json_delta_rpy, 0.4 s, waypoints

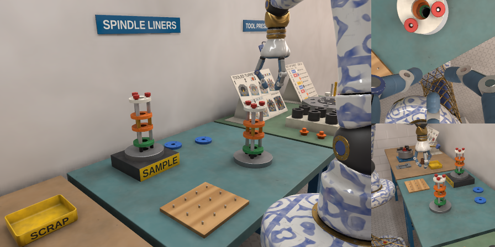R 399 -263 1132, 0 -1 -100, -88 -48 0, 32, tips 0 -24 146, 21 12 147, -21 12 146. Base. Camera -55 589 1289, 69 -66 -29, -70 -71 -4

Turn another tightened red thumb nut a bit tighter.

{"arm": {"position": {"x": -37.0, "y": -0.1, "z": 1.9}, "rotation": {"roll": 0.2, "pitch": 0.4, "yaw": 0.0}, "grip": 0.23, "thumb": {"thumb_x": 0.0, "thumb_y": -0.1, "thumb_z": 0.0}, "index": {"index_x": -0.1, "index_y": 0.0, "index_z": 0.0}, "middle": {"middle_x": 0.0, "middle_y": 0.4, "middle_z": -0.2}}}
